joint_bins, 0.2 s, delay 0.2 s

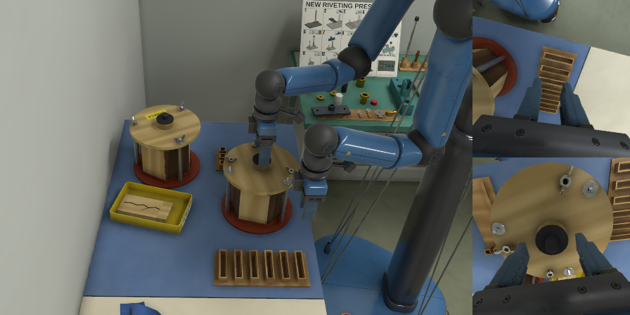R joints -43 27 76 0 -103 32, 456 138 219, 0 0 -100, -20 98 0, 72. L joints 27 -10 124 0 -113 -16, 328 338 216, 0 -1 -100, -18 98 -1, 30. Torso joints 828. Base. Camera 448 1275 1149, 5 -76 -64, -99 -11 5

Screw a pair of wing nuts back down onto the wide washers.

137 144 99 128 141 161 87 127 127 129 128 128 127 82 128 128 128 128
